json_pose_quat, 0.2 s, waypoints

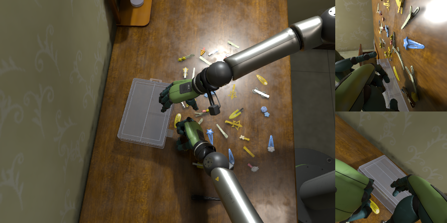R 704 86 835, 7 9 -99, 89 45 10, 89, tips 15 -13 123, 21 100 126, 5 82 128, -12 107 122, -29 105 102. L 674 164 796, 74 17 -65, -23 97 -1, 24, tips 16 -20 106, 17 -74 108, 6 -44 74, -10 -40 66, -21 -39 60. Camera 515 411 1777, 22 -29 -93, -90 -43 -7
{"right": {"position": [0.704, 0.086, 0.835], "rotation": [0.004, 0.522, 0.851, 0.057], "gripper": 0.089, "thumb": [0.015, -0.013, 0.123], "index": [0.021, 0.100, 0.126], "middle": [0.005, 0.082, 0.128], "ring": [-0.012, 0.107, 0.122], "little": [-0.029, 0.105, 0.102]}, "left": {"position": [0.674, 0.164, 0.796], "rotation": [0.416, -0.105, 0.902, 0.045], "gripper": 0.024, "thumb": [0.016, -0.020, 0.106], "index": [0.017, -0.074, 0.108], "middle": [0.006, -0.044, 0.074], "ring": [-0.010, -0.040, 0.066], "little": [-0.021, -0.039, 0.060]}}

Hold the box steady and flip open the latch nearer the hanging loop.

{"right": {"position": [0.715, 0.054, 0.841], "rotation": [0.001, 0.505, 0.861, 0.058], "gripper": 0.096, "thumb": [0.016, -0.012, 0.123], "index": [0.021, 0.105, 0.124], "middle": [0.004, 0.101, 0.126]}, "left": {"position": [0.669, 0.142, 0.795], "rotation": [0.421, -0.109, 0.900, 0.036], "thumb": [0.017, -0.019, 0.106], "ring": [-0.010, -0.041, 0.066]}}
